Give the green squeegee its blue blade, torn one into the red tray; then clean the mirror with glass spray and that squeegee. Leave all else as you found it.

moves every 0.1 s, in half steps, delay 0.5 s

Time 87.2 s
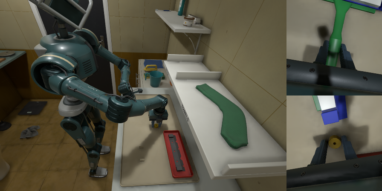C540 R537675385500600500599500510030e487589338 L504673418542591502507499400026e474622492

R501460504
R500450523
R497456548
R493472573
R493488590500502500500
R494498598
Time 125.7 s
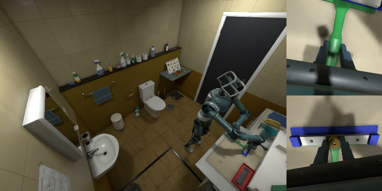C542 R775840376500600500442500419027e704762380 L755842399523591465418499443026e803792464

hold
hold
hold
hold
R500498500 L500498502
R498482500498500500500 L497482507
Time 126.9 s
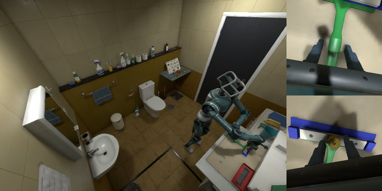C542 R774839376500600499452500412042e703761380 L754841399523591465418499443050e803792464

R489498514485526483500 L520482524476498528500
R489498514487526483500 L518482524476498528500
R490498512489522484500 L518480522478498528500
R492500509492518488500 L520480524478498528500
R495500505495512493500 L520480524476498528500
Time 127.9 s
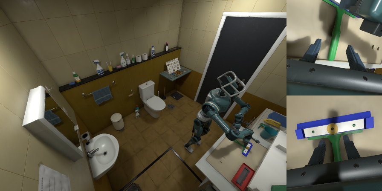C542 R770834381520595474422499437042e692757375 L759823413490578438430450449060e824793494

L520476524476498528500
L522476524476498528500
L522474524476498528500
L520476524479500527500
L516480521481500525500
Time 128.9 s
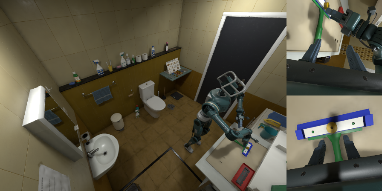C542 R770834382521594472421499439042e692757375 L771810427461532414471407478060e829781540

hold
hold
hold
R500502500 L500502500
R500504500
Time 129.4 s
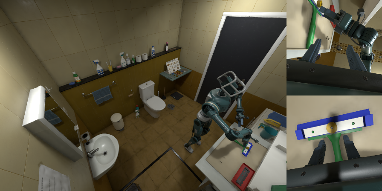C542 R770835382521594472421499439042e692757375 L773807429458521412481403486060e827780546

L500502502
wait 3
R490506512e500500500
R481516525e496504499
R479528527e496512501
R481538523e498518502
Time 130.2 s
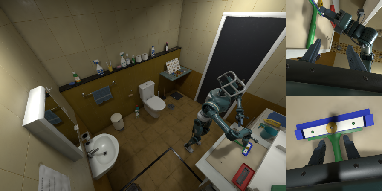C542 R770835382521594472421499439042e692757375 L773808429458521412481403486060e827780546

R492538511
R502530500
hold
R500504498
hold
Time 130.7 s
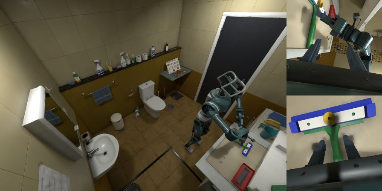C542 R766839386521594472421499439042e691758375 L773808429458521412481403486060e827780546

R500500500500502500460
R500500500500502500460
R500500500500500500460
R500500500500500500467
hold
hold
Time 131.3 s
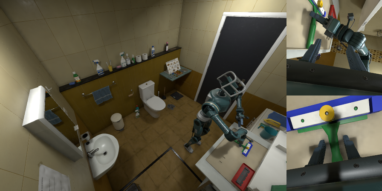C542 R766844387520594472421499439042e692762375 L773808429458521412481403486060e827780546

hold
hold
R500484500 L489504492497500504500
R500464500 L478508486492500509500
R503442496500502500500 L469510480489498514500
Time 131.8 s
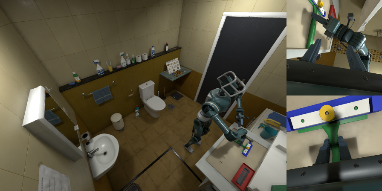C542 R766844387520594472420499440020e692762376 L773808429458521412481403486060e827780546

R503428494500506500500 L464510477487498516500
R506418491500512500500 L462512477487500516500
R508416487498518500500e502452498 L465510479489500514500
R509422485498520500500e506452499 L472510485492500513500
R508436487500518500500 L483506491494500509500
R508452489500514500500 L491504494
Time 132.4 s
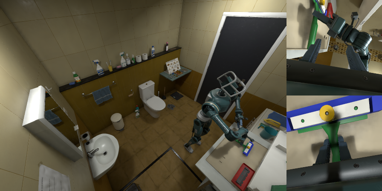C542 R766838387520594472420499440020e691759375 L769809427458514411487401490060e823788545

R505468493500510500500
R503484496
hold
hold
hold
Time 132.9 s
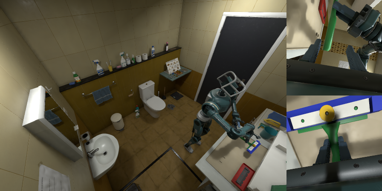C542 R768818384516594470412500452020e691748374 L762811422457501410499400500060e814801542

L490496488498498500500
L479494474
L469494460
L465494451500500498500
L467496449
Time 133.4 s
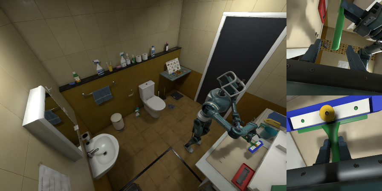C542 R769813383515594469410500456020e692746374 L761811422457500410500400500060e814801541

L473498450
L479500459
L487500473
L494500487
hold
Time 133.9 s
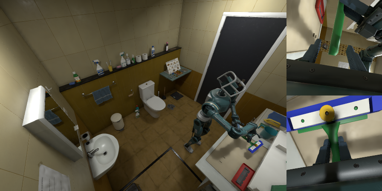C542 R769813383515594469410500456020e692746374 L754810412458500409499400501060e810808533

hold
L500500502500500500460
L500500502500500500460
L500500500500500500460
L500500500500500500460
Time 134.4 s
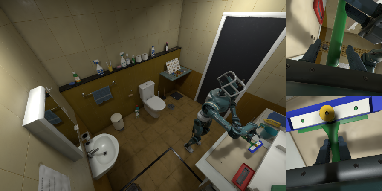C542 R769813383515594469410500456020e692746374 L750809405457500410499400501060e806812523

L500500500500500500460
hold
hold
hold
hold
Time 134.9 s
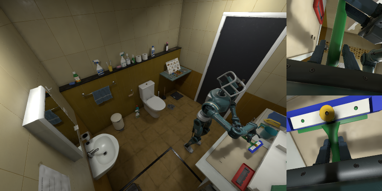C542 R769813383515594469410500456020e692746374 L750809405457500410499400500036e806812523

hold
R500500500500500500522
hold
hold
hold
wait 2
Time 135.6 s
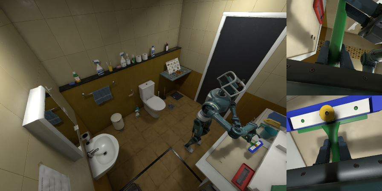C542 R769813383515594469410500456020e692746374 L750809405457500410499400500023e806812523

R497490504
R494468511
R487442514498500500540
R480422510494500497540
R472408499491500494540
R466404485489498494534
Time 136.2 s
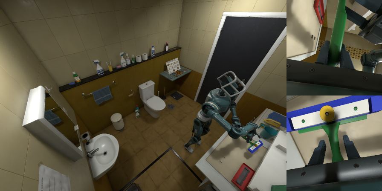C542 R769813383515594469410500456042e692746374 L750810405457501410499400500023e807812523

R462402477485498493500
R458400472483498491500e438448503
R458400472485500491500e438454505 L509498506496498497500
R458400472485500491500e437456509 L527496517491494494500
R460402472483498491500 L542494528487492492500
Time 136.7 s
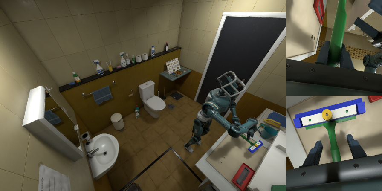C542 R765797385517592466410500456063e687737374 L750810405457501410499400500023e807812523

R460400472483498491500 L551492534487490492500
R460400472483498491500 L555490535486488489500
R460400472481498490500 L556492537486488489500
R462400475480498488500 L554492537486488489500
R466394475476498485500 L556490537486488489500
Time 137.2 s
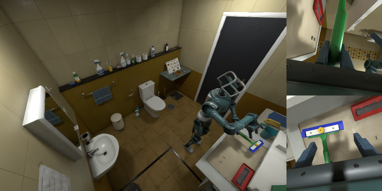C542 R754770378525585454411502455088e671725375 L753809406459499409497400502023e806812526

R470396476472498485500e454482520 L555490535486488489500
R473400479469498482500e456484520 L555490535486488489500
R479406482467496480500 L555490535484488489500
R484416487467496480500 L554492537483488491500e475490538
R488422490469496482500 L556492535485488491500e475490534
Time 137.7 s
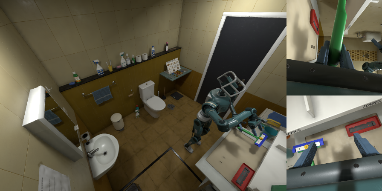C542 R743743371534573441412503452088e655719378 L768807416469491405488402513023e804809542

R491426492469496482500 L556490535486488489500e478490530
R491428492467496480500 L556490537486488489500e481492527
R491430494467496480500 L554492537486488489500e481494523
R491430494467496480500 L549492532487490492500e485494517
R491428496467496480500 L540492524489492494500
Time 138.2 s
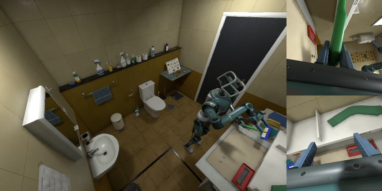C542 R736717366546548425414503449088e644716383 L783805425479480404477406524023e799805553

R491430496469496480500 L526494515493494495500
R491428496469496482500 L511496506
R491432496469496482500
R490438498471498482500e487506504
R492450499476498485500
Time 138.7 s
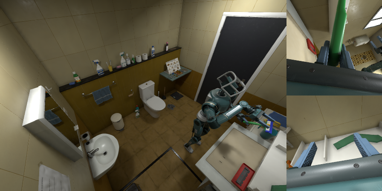C542 R733698364554515417416502445088e638717385 L797803435487470405466412532023e794802561

R494464501484498489500
R496478499491498494500 L500500500498500498500
hold
R500498500498500500500
hold
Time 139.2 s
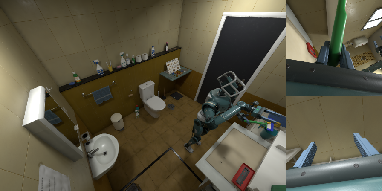C542 R731679363556482419418500443088e635720385 L801803437489468406463413533023e794802561

hold
B500499498
B499497491
B497494481
B495491470
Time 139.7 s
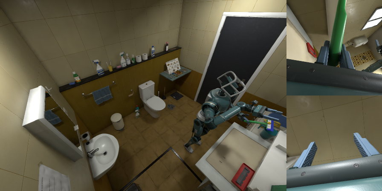C542 R730674363556472422419499442088e634721385 L801803437489468406463414534023e794802561

B494488460
B492486451
B491484443
B490482437
B489479430
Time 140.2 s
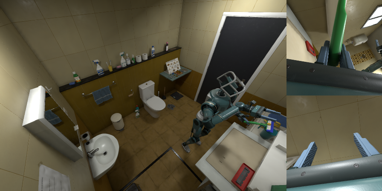C542 R723674362553472420416499445088e630721387 L797803433486468406464414535023e794802559

B488478425
B487477421
B486477420
B486476418
B487476418
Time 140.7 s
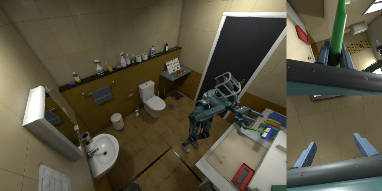C542 R687674361536472411407499463088e603721403 L774803416467468411472414542023e796802541

B487477421
B487478424
B488480429
B490481435
L502500500 B491483441
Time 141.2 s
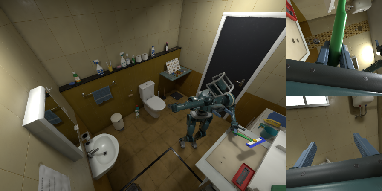C542 R635674373508472404400499492088e568721438 L735803401442468425485414548023e793802514

B492485450
B493488458
B495490466
B497493477
B498496488
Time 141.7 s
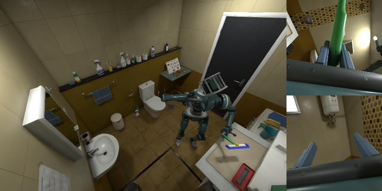C542 R593674397482472406402499519088e545721478 L697803397425468443499414550023e782802490

B500499494
B501498492
B503495483
B504491471
B506488461
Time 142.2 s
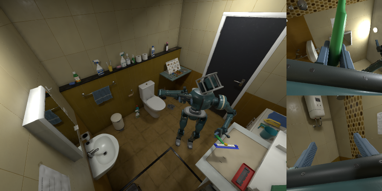C542 R576674412470472409405499531088e538721502 L678803399418468453505414550023e774802478

B507485453
B508483444
B509481436
B510479431
B510477426
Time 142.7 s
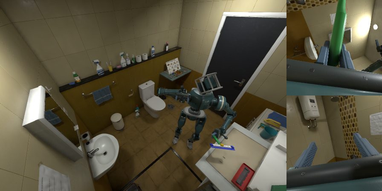C542 R567674418464472411407499537088e536721509 L669803398415468458508414550023e771802473

B510476422
B511476419
B511475418
B511475420
B511476421
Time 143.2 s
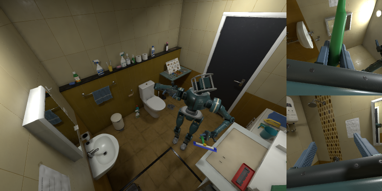C542 R540674442445472421418499557088e529721536 L634803400408468479519414546023e751802451

B511477422
B510478427
B509479432
B508482440
B508484447
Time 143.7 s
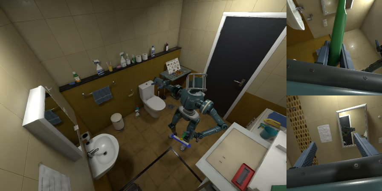C542 R512674483424472441438499579088e530721576 L590803415406468507532414539023e717802429

B507486455
B505489464
B504493474
B502496484
B501498493
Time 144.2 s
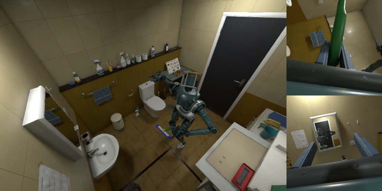C542 R500674523412472462460499592088e541721609 L558803437410468531541414529023e683802418

B502499493
B505499485
B509499474
B513498464
B516497455
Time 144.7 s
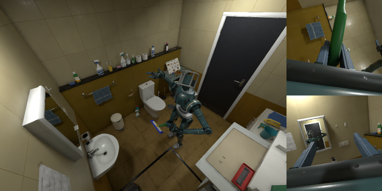C542 R498674539408472471470499595088e549721623 L546803448414468540544414525023e667802416

B518496445
B521496438
B523495431
B525495427
B525495423
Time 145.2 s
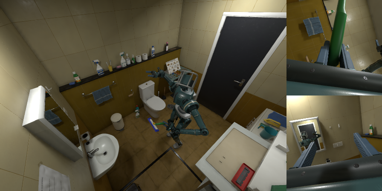C542 R496674550406472479479499598088e553721628 L536803455418468547546414521023e656802414

B527494420
B527494418
B527494419
B527494420
B526494423
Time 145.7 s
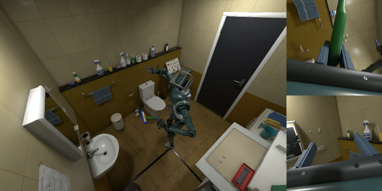C542 R495674581404472503503499600088e569721641 L511803479432468566549414509023e619802409

B524495427
B522495432
B520496439
B518497447
B515498455
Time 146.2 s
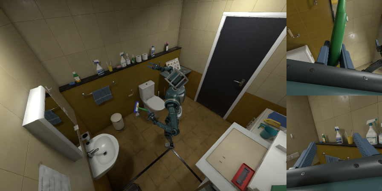C542 R505674617409472531533499595088e594721653 L490803515454468583550414494023e572802416

B512498465
B508498476
B505499487
hold
hold
